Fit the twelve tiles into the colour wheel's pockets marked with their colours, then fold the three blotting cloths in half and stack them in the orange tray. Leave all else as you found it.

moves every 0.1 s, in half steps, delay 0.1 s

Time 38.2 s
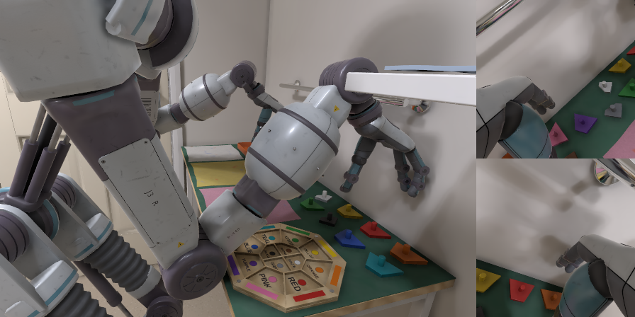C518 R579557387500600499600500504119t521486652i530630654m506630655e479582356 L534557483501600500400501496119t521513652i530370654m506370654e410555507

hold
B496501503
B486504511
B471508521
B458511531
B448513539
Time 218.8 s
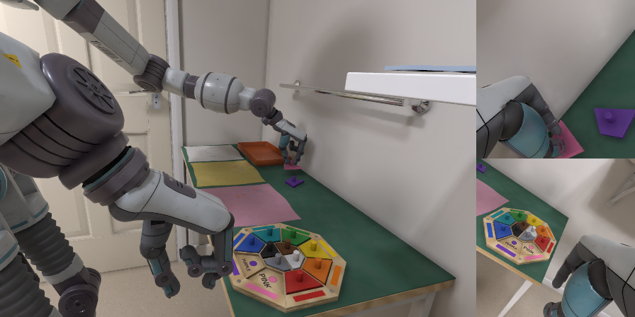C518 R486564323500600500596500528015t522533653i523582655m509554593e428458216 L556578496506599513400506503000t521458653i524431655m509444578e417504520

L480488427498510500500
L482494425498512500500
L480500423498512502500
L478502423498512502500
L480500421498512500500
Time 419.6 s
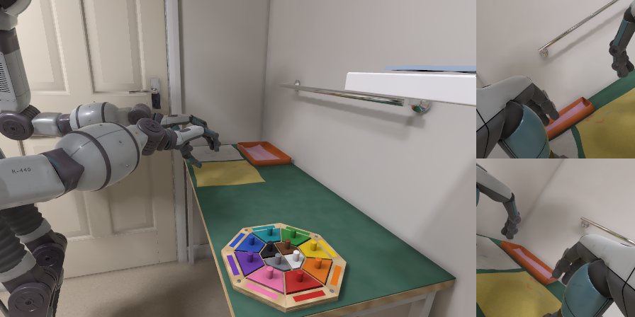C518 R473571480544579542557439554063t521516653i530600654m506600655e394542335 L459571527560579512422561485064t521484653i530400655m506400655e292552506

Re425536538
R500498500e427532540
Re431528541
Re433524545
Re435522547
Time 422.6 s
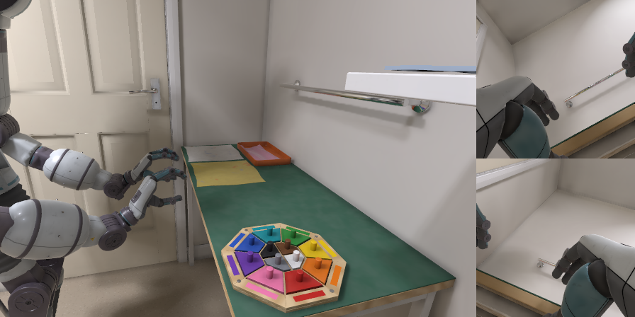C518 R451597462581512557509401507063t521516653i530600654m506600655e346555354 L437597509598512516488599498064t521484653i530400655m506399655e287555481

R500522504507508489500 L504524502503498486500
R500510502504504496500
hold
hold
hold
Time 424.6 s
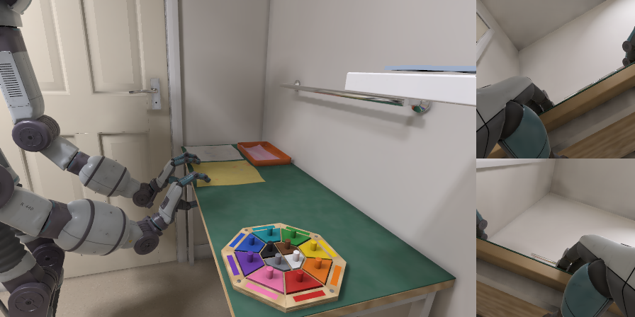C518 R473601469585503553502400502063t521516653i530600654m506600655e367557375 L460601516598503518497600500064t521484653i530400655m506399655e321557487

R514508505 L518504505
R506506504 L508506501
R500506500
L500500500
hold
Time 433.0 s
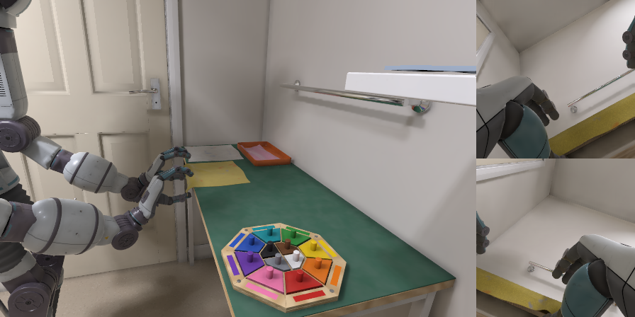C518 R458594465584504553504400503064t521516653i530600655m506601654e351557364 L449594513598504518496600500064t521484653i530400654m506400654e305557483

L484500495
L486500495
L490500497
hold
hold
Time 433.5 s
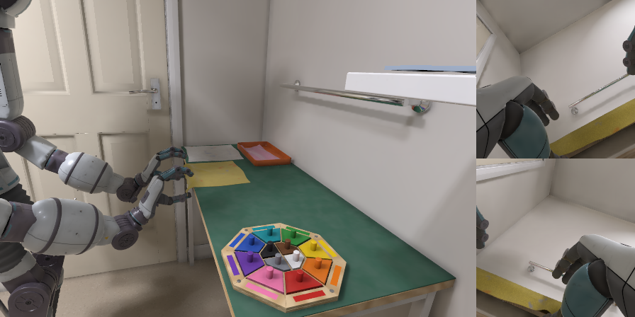C518 R458594465584504553504400503064t521516653i530600655m506601654e351557364 L445594512598504518496600500064t521484653i530400654m506400654e301557482

hold
Rt500504500i500496500m500497500 Lt500496500i500503500m500503500
Rt500505500i500495500m500495500 L498502500t500495500i500505500m500505500
R500500500502500498500t500505500i500495500 L496502498t500495500
Rt500504500i500495500m500496500 L496502498t500496500i500505500m500505500
R500502502t500504500i500495500m500496500 L498502498t500496500i500505500m500505500
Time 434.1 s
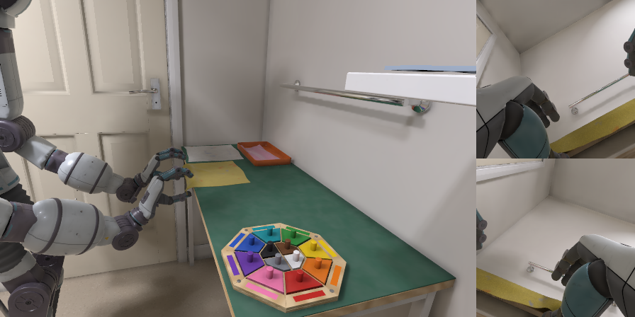C518 R458594465585503553503400502054t521521653i530595655m506596654e352557364 L445594512598504518496600500055t521480653i530404654m506404654e300557482

Ri500495500m500496500 L498502500i500505500m500505500
R500500500t500504500i500495500m500496500 Lt500496500i500505500m500505500
Rt500504500i500495500m500496500 Lt500496500i500504500m500504500
Rt500504500i500495500m500496500 Lt500496500i500504500m500504500
Rt500504500i500495500m500496500 L500500500498500500500t500496500i500504500m500504500
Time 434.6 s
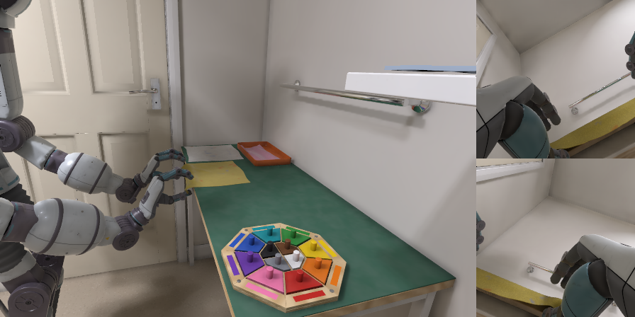C518 R458594465585503553503400502042t521526653i530587655m506590654e352557365 L444595511598504518496600500042t522474653i530412654m506412654e300557482

Rt500504500i500495500m500496500 Lt500496500i500504500m500504500
Rt500504500i500495500m500496500 Lt500496500i500504500m500504500
Rt500504500i500495500m500496500 Lt500496500i500504500m500504500
Rt500504500i500495500m500496500 Lt500496500i500504500m500504500
Rt500505500i500495500m500496500 Lt500495500i500504500m500504500
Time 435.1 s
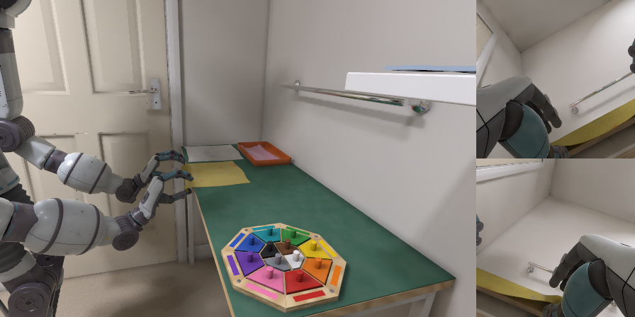C518 R458594465585503553503400502029t522532653i530579655m506584654e352557364 L444595512598504518496600499030t522469653i530418654m506418654e300557482

Rt500505500i500495500m500496500 Lt500495500i500505500m500504500
Rt500505500i500494500m500496501 Lt500495500i500505500m500504500
Rt500505500i500494500m500496501 Lt499496500i500505500m500504500
Rt500505500i500494500m500495500 Lt499495500i500505500m500505500
Rt500505500i500494500m500494500 Lt500495500i500505500m500505500
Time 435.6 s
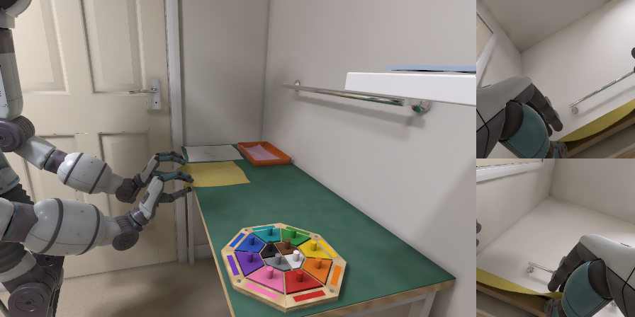C518 R458594465585503553503400502015t522539653i530571655m506577655e352557364 L444595511598504518496600499017t521462653i530425655m506424654e300557482

Rt500505500i500494500m500494500 Lt500495500i500505500m500505500
Rt499505500i500494500m500495500 Lt500495500i500505500m500505500
Rt499505500i500494499m500494500 Lt500495500i500505500m500505500
Rt500505500m500494500 Lt500495500i500505500m500505500
Rt500506500m500494500 Lt500495500i500506500m500505500
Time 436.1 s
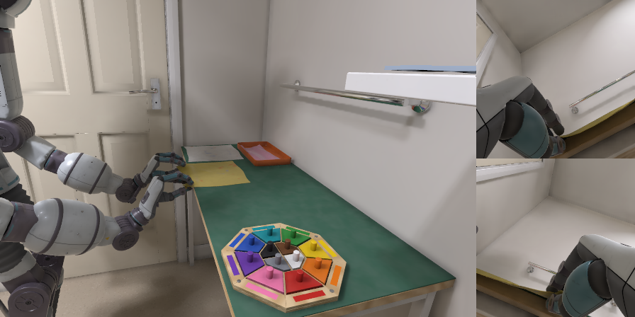C518 R458594465585503553503400502001t521545654i530564655m506569655e352557364 L444595511598504518496600499001t522454653i530433655m506432654e300557482

Rt500507499m500494499 Lt500495500i500506499m500505500
Ri500495498m500497498 Lt500494500m500505500
Rt502517494i499488495m500493496 Lt500492499
Rt503526490i499482493m500490495 Lt501489496i500509497m500502498
Rt504530488i499479491m501489495 Lt502479492i499516494m500506496
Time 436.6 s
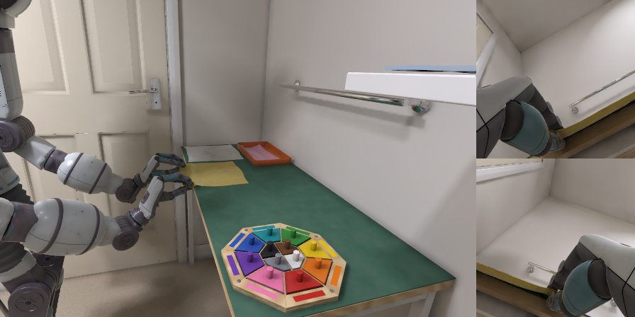C518 R458594465585503553503400502000t521547654i530564655m506565655e352557364 L444595511598504518496600499000t521452655i530435656m506437655e300557482

Lt503470488i498522491m501509495
Rt504528489 Li498521491
Lt503471488
hold
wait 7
R500496500 L500496500
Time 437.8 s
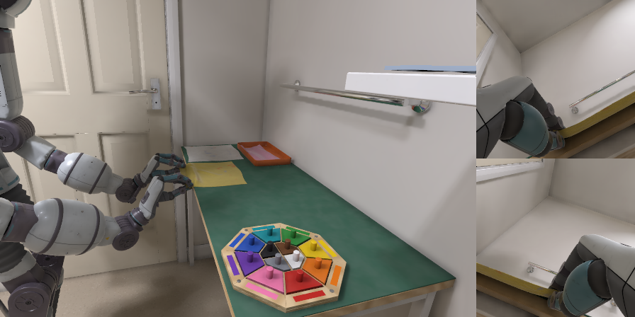C518 R458594465585503553503400502000t520549653i527564655m506562654e352557365 L444595511598504518496600499000t522450654i533437655m507440653e300557482

R500490500500498502500 L500490500
R502480500498496502500 L500480500500500502500
R502472498496494504500 L500470500500500504500e473494510
R504458498496490504500 L502458500500500506500e462492525
R504450498496488506500 L502450502498500506500e456490533
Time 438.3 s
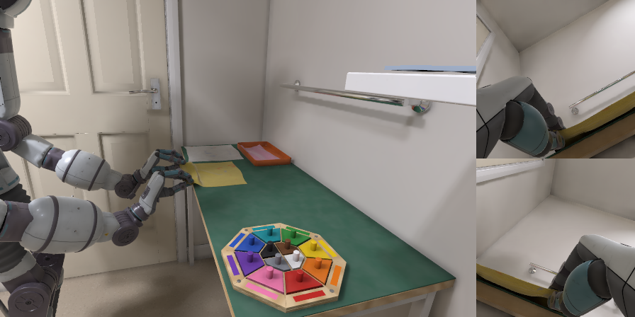C518 R458589465583506556505400503000t520549653i527564655m506562654e351557361 L445589512598506518494600499000t522450654i533437655m507440653e297556483

R506446500493488509500 L506446502497500510500e454490532
R512438503493490511500 L512438501497500512500e459490519
R520436502491490511500 L518436503499500514500
R524438504489492513500 L522438504497500516500
R528440504487492515500 L525440508497500518500
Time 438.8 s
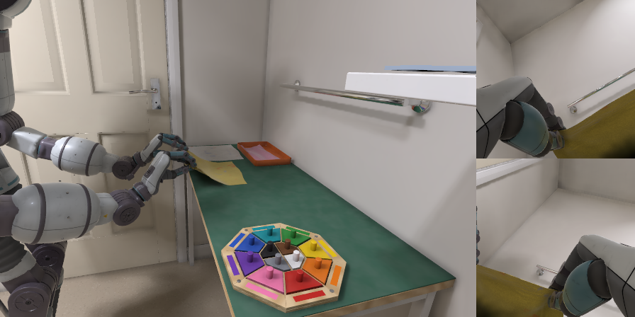C518 R461574466576518563513402512000t520549653i527564655m506562654e350554348 L448575512597517518483598497000t522450654i533437655m507440653e286554488

R529440506487492515500 L527438510497498518500
R529440506487492513500 L527440508495498518500
R529440506487492513500 L527440506495500518500
R531440506487494515500 L527440508496500520500
R531440510487494515500 L529440510496498520500
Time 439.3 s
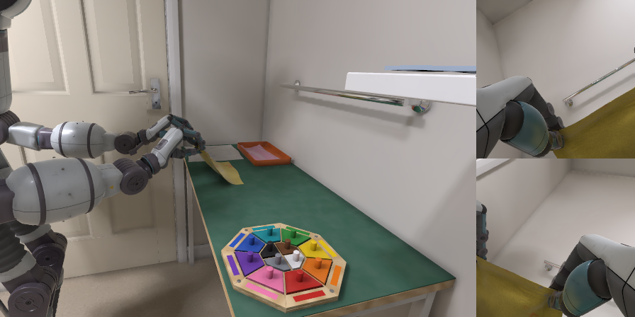C518 R468559468568535565525406525000t520549653i527564655m506562654e352552341 L455559514592535518466594494000t522450654i533437655m507440653e284553488

R531440510485496515500 L529442510495498518500
R533442512485498515500 L531442510497498518500
R533442514487502515500 L533442512496496520500
R535444515487504515500 L535444513496496522500
R535444517485506515500 L537446515496496520500e565510487
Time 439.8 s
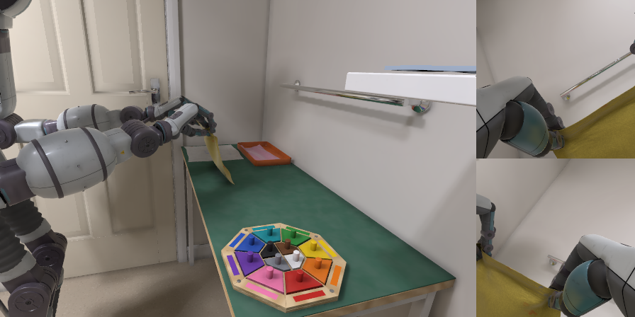C518 R477545471560552560538415536000t520549653i527564655m506562654e354554348 L463545517583552518449585488000t522450654i533436655m507440654e291555485

R536446519485508515500 L537446515496494520500e571510489
R536446519485510517500 L537448517494494523500e578508496
R536450521483510517500e533506594 L538450519494494523500e578504526
R538450527485508515500e565500563 L540450523496494520500e575496561
R539460533485508515500e582494546 L540458531496494520500e569488587
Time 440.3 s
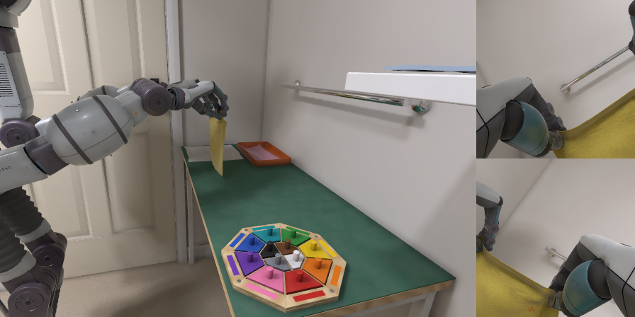C518 R486531475555568547552427544000t520549653i527564655m506562654e357558374 L472531522571568519434573482000t522450654i533436655m507440654e310557485

R537468541487508515500e589490537 L539466539495494518500e562480604
R536472547489508513500e594486527 L538472547495494516500e559478592
R532484552491506511500e594482519 L534486552495494514500e555480566
R532488554493504509500e591478515 L532486552495496510500e552482546
R530490552493504509500e583476516 L530490550497496510500
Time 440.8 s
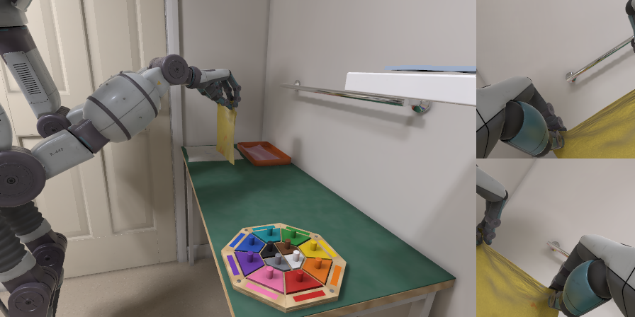C518 R495525487549579537564439547000t520549653i527564655m506562654e380555383 L481525534558579519425562475000t522449654i533436655m507440654e327553507

R526492546495504508500e575476514 L528492546497496508500
R521494539494504506500e567478507 L521494539499496508500
R514498529496502504500e558478498 L516496529498498506500
R509496519498500504500e546482493 L511494519
R507496510e531486492 L507496512500498502500
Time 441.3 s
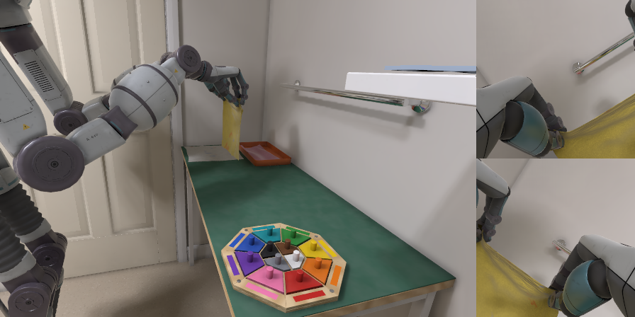C518 R501523497546583531569445547000t520550653i527565655m506562654e399549386 L487523544552583519422556472000t522449654i533436655m507440654e337549515

R502500506e516494495
R500498502500500500500e506498498
Re502500500
hold
R500498500
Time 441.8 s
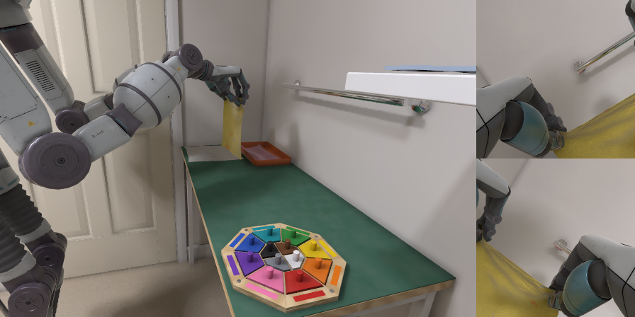C518 R502524498545584531569446547000t520550653i527565655m506562654e404547385 L488523545551584519422555471000t522449654i533436655m507440654e339548515

hold
hold
hold
hold
R502500502e510494495 L502500504
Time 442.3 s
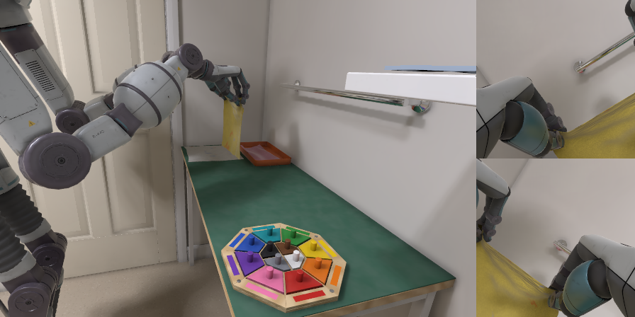C518 R502523498545584531569445547000t520550653i527565655m506562654e404547385 L488523545551583519422555471000t522449654i533436655m507440654e339548515

R505500508e521490492 L505500508
R511500513498502502500e532484498 L511500515498500502500
R516502521e536482503 L516502521498498504500
R522498530498500504500e549472506 L522498530498498504500
R527500534496500506500e559466508 L527500534496498506500
